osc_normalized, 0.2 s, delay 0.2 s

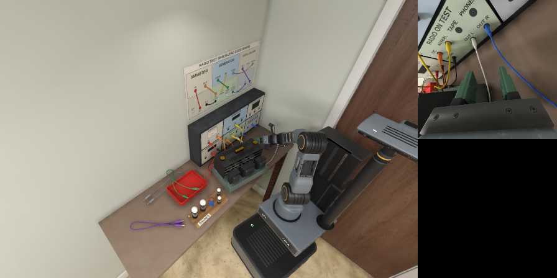R -57 -417 94, 32 -77 -56, -88 -2 -48, 42. Base. Camera 758 256 1039, -39 -62 -68, -85 52 1

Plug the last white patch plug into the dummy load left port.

[-0.230, 0.067, -0.004, 0.088, 0.164, -0.328, 0.12, 0.000, 0.000, 0.000]
